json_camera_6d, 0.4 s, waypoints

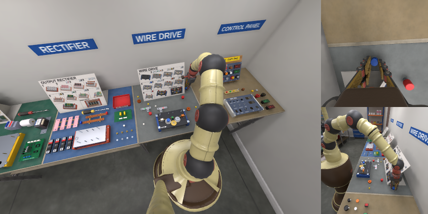R 273 -203 1108, -2 44 90, 20 88 -43, 24. Base. Camera 1730, 0 -51 -86
{"arm": {"position": [0.273, -0.203, 1.108], "rotation": [0.980, -0.171, 0.103, 0.199, 0.882, -0.427], "gripper": 0.024}, "base": [0.000, 0.000, 0.000]}

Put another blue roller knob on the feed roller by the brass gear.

{"arm": {"position": [0.288, -0.141, 1.006], "rotation": [0.811, -0.504, 0.297, 0.584, 0.729, -0.357], "gripper": 0.015}, "base": [0.000, 0.000, 0.000]}
